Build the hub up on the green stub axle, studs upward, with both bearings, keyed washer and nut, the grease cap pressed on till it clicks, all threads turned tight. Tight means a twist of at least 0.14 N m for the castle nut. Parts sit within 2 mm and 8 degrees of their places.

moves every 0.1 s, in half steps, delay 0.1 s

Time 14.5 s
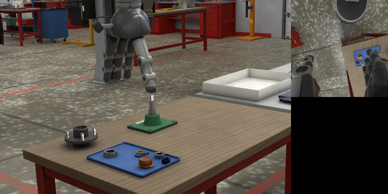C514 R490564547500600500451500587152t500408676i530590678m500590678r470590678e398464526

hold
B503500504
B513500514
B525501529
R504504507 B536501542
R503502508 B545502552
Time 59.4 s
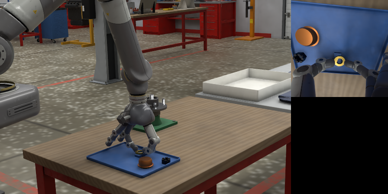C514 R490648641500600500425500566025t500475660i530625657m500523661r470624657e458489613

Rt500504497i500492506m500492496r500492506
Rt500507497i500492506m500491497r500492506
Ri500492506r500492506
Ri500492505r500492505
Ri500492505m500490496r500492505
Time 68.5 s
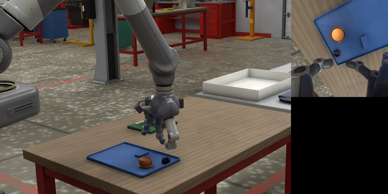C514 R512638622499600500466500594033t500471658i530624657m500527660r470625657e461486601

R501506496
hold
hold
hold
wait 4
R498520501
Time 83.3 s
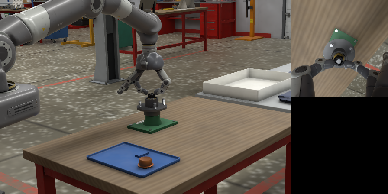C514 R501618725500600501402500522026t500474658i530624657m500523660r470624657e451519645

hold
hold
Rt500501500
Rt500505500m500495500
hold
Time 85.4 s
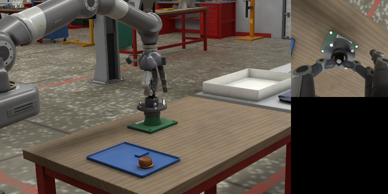C514 R502618726500600500540500592019t500477658i530598675m500519660r470598675e445520651

R504502499500602500500
R504502499500604500500
R501500498500602500500
R501500498499602498500
R501502498499602498500
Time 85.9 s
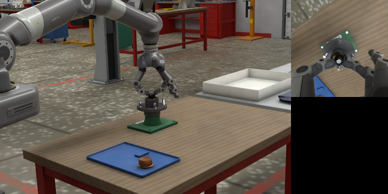C514 R502618725499600500599500515019t500477658i530595676m500519660r470595676e441521653

R501502498500602500500
R501502498500602500500
R501500498499602498500
R499500498499602498500
R499502498500604500500
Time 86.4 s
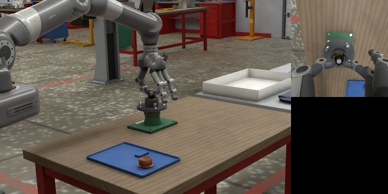C514 R502618725500600500565500424019t500477658i530595676m500519660r470595676e437521656

R499502498500602500500
R499500498498602501500
R499500498498602501500
R499502498500600500500
R499500498500570500500
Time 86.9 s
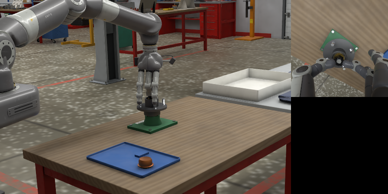C514 R502618725500600500471500404019t500477658i530595676m500519660r470595676e433523659

R499500498500528500500
hold
hold
hold
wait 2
R501500498498500501500t500510495m500485493
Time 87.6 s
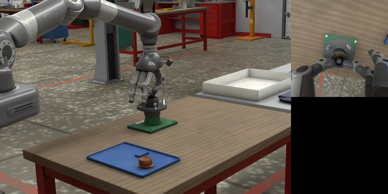C514 R501618725500600501442501419019t500477658i530595676m500519660r470595676e431524660

Rt500502499m500496499
Rt500499500m500501500
R501502498500490500500t500497500m500503500
R501502498500454500500t500496500m500504500
R500500500500416500500m500504500
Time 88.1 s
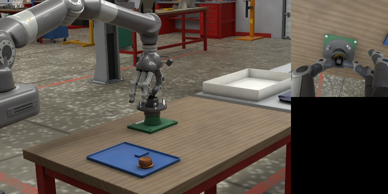C514 R502618725500600500444500417020t500476658i530595676m500519660r470595676e431524660

R500500500500400500500
R501498502500396500500
R502498501500396500500t500499500
R502500501500398500500t500500499i500507497r500507497
R502500499500398500500t500501500i500516492r500516491
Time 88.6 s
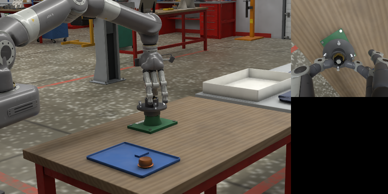C514 R502618725500600500533500406027t500472658i530595676m500523660r470595676e435522657

R500500500501398502500i500517490r500517491
R501498502500398500500t500502500i500516489r500516490
R501500502500398500500i500514490r500514490
R501500502500398500500r500510492
R501500502500398500500i500506495r500507494
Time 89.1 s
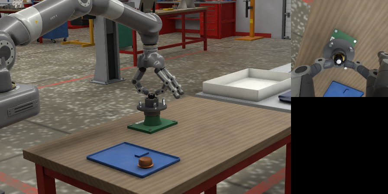C514 R502618725500600500597500478026t500474658i530618662m500523660r470617663e440520654

R501498502500398500500
R500500500498398501500i500502498
R500500500498398501500i500504496
R500502500500398500500
R498500501500398500500
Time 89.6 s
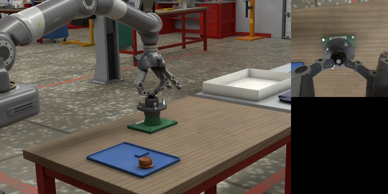C514 R502618726500600500571500571026t500474658i530621660m500523660r470624658e444520651

R496498501500398500500
R496500501500398500500i500505496
R498500501500400500500
R498500501498402501500i500502498
R498500499498402501500r500501499
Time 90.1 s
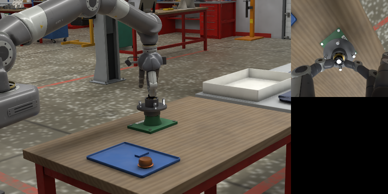C514 R502618726500600501479500598026t500474658i530625657m500523660r470624657e447519649

R499500498500402500500
R499500498500402500500
R499500498500404500500
R498500499500406500500
R498500499500434500500
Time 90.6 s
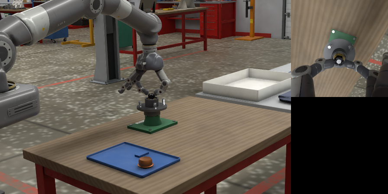C514 R501618725500600500408500538026t500474658i530625657m500523660r470625657e450519646

R500500500500474500500
hold
R500500500
Rt500502500m500498500
Rt500505500m500495500
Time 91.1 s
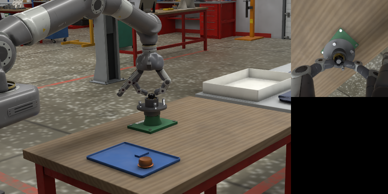C514 R501618725500600500400500509026t500474658i530625657m500523660r470625657e451519645

Rm500495500
Rt500499500m500495500
Rt500500499m500498499
Rt500503498i500497503m500495497r500497503
Ri500495504r500494505
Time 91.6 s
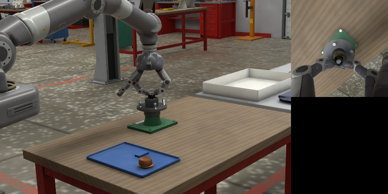C514 R501618725500600500400500509020t500476658i530624657m500519660r470625657e451519645

R500500500500530500500t500504498r500494505
R501500502500572500500i500497502m500495498r500495504
R501500502500594500500t500505498i500496503m500494498r500496503
R501500502500598500500i500495504r500495504
R502500501500598500500t500506497i500495504m500492497r500495503
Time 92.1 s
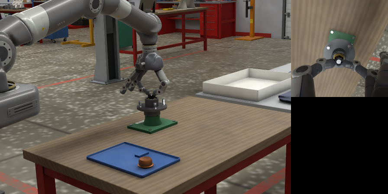C514 R501618726500600500421500561019t500476658i530618663m500519660r470617663e449519647

R502500501500596500500t500507497i500496503r500496503
R502500501500598500500i500496503m500491496r500497502
R502500501500600500500t500508496m500490495r500497502
R502502499500602500500i500497502m500489495r500497502
R504502499500602500500i500497502r500497502
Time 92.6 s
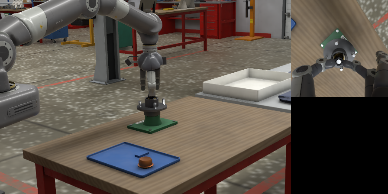C514 R502618726500600500506500600019t500476658i530612667m500519660r470611667e446520650

R504500499500602500500t500509496i500497502m500487494r500497502
R504500499499602498500
R504502499499602498500t500510495i500497502m500486493r500497502
R501502498502602499500
R501502498502602499500t500511494i500497501m500485492r500497502
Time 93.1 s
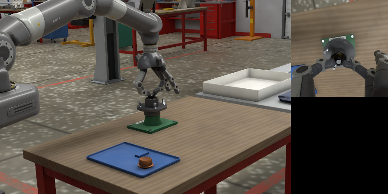C514 R502618726500600500587500549019t500476658i530608670m500518660r470607670e443521652

R501502498500602500500
R501502498500602500500t500512494i500497502m500483491r500497502
R501502498500602500500
R501502496500602500500t500513493i500496502m500482490r500496502
R499502496500602500500
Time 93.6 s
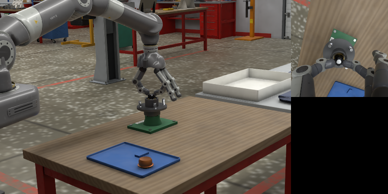C514 R502618725500600501588500452019t500476658i530604672m500518660r470604672e439521655

R499502498498602501500t500514492i500497501m500481489r500497501
R499502498498602501500i500497501m500480489r500497501
R499502498499602498500
R499502498499602498500t500515492i500497502m500479488r500497501
R499502498500602500500t500516491i500497502m500478487r500497502
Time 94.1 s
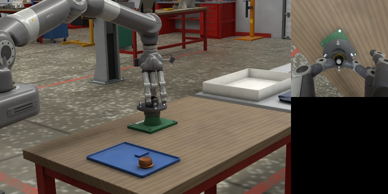C514 R502618725500600500507500400019t500476658i530598674m500518660r470599674e434522658

R498502499500602500500
R498502499500582500500
R500502500498542501500
hold
hold
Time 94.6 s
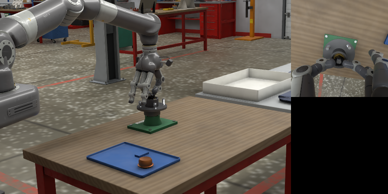C514 R501618725500600500441500419019t500477658i530596676m500519660r470596676e431524660

Ri500499500r500499500
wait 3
Rt500509496m500487494
Rt500501500m500498500
Rt500499500m500501500
R499502498500490500500t500497500m500503500
R501502498500454500500t500496500m500505500
R502500499501416502500t500496500m500504500
